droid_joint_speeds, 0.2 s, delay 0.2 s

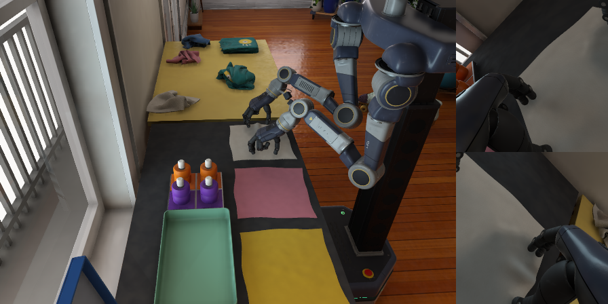R joints -83 36 118 120 0 -77 -56, 396 -212 22, 2 0 -100, 99 15 2, 70, tips 15 4 124, 24 89 126, 6 89 125, -10 41 65, -21 39 59. L joints -11 5 -34 108 -20 -81 35, 393 -9 23, 2 0 -100, -99 15 -2, 70, tips 15 -5 124, 24 -89 125, 6 -89 125, -10 -40 66, -21 -39 60. Torso joints 555. Base. Camera 591 1098 848, -4 -80 -60, -100 5 0

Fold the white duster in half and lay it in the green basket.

[-0.01, -0.01, 0.04, -0.06, 0.03, 0.06, -0.03, 0.27, 0.000, 0.000, 0.000, 0.000, 0.000, 0.000, 0.000, 0.000, 0.000, 0.000, 0.000, 0.000, 0.000, 0.000, 0.000, 0.01, -0.03, 0.00, -0.04, -0.02, 0.07, 0.01, 0.27, 0.000, 0.000, 0.000, 0.000, 0.000, 0.000, 0.000, 0.000, 0.000, 0.000, 0.000, 0.000, 0.000, 0.000, 0.000, 0.000, 0.000, 0.000, 0.00]
